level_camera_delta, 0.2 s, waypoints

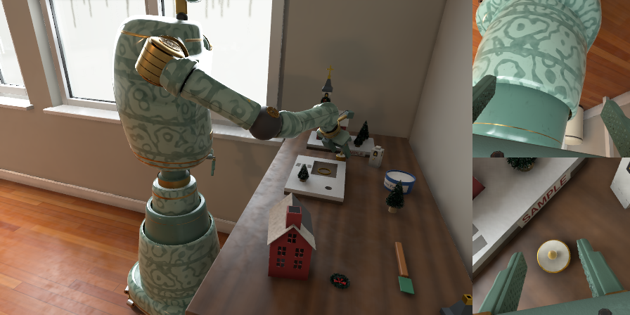R 401 450 1052, 50 79 35, 57 1 -82, 54. L -169 696 1343, -5 82 -57, 100 1 -8, 110. Base. Camera 1323, 1 41 91, 100 -1 0

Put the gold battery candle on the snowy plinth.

R505512503499498500498 L500500500 B500500500
